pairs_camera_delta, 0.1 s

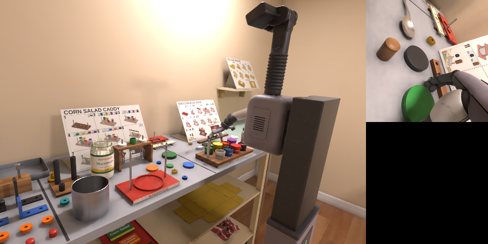R 229 140 1452, -6 97 23, -100 -7 2, 74, tips 13 -4 105, 20 82 106, 6 82 105, -8 34 55. Base. Camera 1317, 6 -97 -23

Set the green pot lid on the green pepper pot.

position x=+0 y=+0 z=+0 rotation rx=+0.1 ry=+0.0 rz=+0.0 grip=+1 thumb thumb_x=+0 thumb_y=+0 thumb_z=+0 index index_x=+0 index_y=+0 index_z=+0 middle middle_x=+0 middle_y=+0 middle_z=+0 ring ring_x=+0 ring_y=+0 ring_z=+0 | base forward=+0 left=+0 turn_left=+0.0
